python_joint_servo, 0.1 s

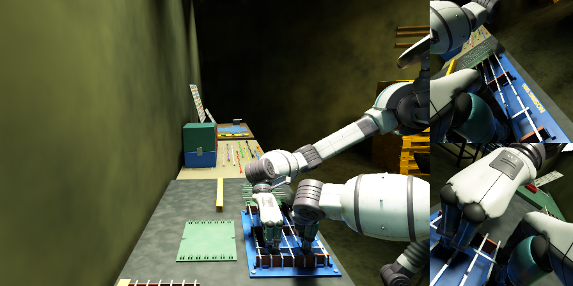R joints 83 4 -63 71 77 -66 -36, 724 271 44, -2 8 -100, 1 100 8, 0, tips 21 47 153, 24 69 156, 9 56 78. L joints 88 65 -77 101 115 -62 -67, 625 272 46, -1 -7 -100, 1 100 -7, 0, tips 21 -46 153, 25 -69 156, 9 -56 78. Torso joints 479. Base. Camera 869 1078 558, 3 -98 -20, -100 -3 -4
right.servo_j([1.446, 0.067, -1.099, 1.247, 1.342, -1.156, -0.620])
right.gripper.move(0.000)
right.move_thumb(0.021, 0.047, 0.153)
right.move_index(0.024, 0.069, 0.156)
right.move_middle(0.009, 0.056, 0.078)
left.servo_j([1.532, 1.131, -1.351, 1.762, 2.015, -1.078, -1.171])
left.gripper.move(0.000)
left.move_thumb(0.021, -0.046, 0.153)
left.move_index(0.025, -0.069, 0.156)
left.move_middle(0.009, -0.056, 0.078)
torso.move(0.479)
base.move(0.000, 0.000, 0.000)

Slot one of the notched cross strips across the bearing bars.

right.servo_j([1.458, 0.072, -1.091, 1.262, 1.345, -1.173, -0.605])
right.move_thumb(0.021, 0.042, 0.153)
right.move_index(0.024, 0.074, 0.155)
right.move_middle(0.009, 0.055, 0.081)
left.servo_j([1.547, 1.134, -1.340, 1.774, 2.016, -1.095, -1.150])
left.gripper.move(0.001)
left.move_thumb(0.021, -0.042, 0.152)
left.move_index(0.024, -0.074, 0.155)
left.move_middle(0.009, -0.056, 0.081)
